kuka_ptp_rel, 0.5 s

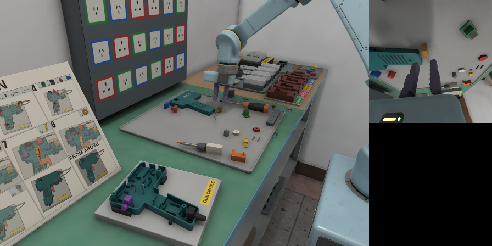R joints 41 41 35 101 -33 56 -112, 553 -128 62, -2 16 -99, -99 -11 0, 23. Torso joints 410. Base. Camera 200 674 414, 48 -75 -46, -84 -55 1

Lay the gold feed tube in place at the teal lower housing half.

PTP_REL {A1 -0.05, A2 1.42, A3 -0.74, A4 -0.56, A5 -0.25, A6 -0.93, A7 0.39}
